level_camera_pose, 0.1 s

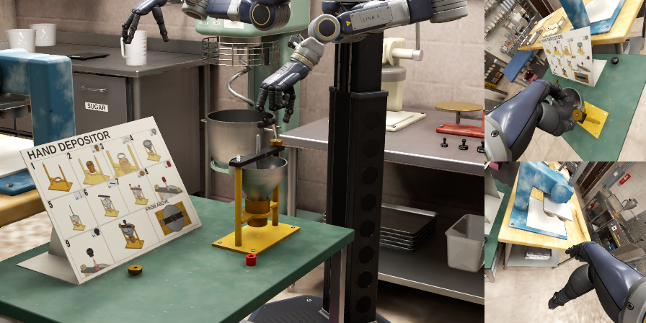R -283 222 2223, 0 100 0, -89 0 -45, 96, tips 15 -12 123, 21 106 124, 4 106 125, -13 107 122, -28 104 102. L 83 361 1737, 0 100 0, 92 0 40, 34, tips 15 -22 124, 24 -71 125, 6 -71 125, -10 -40 66, -21 -39 60. Base. Camera 1419, 0 26 97, 100 0 0
R429555806500600500411500455096t500500500i500500500m500500500r500500500l500500500 L521590684500600500592500540034t500500500i500500500m500500500r500500500l500500500 B500500500

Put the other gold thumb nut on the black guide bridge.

R429556806 L521589684500600500592500540034t500501500r500500499
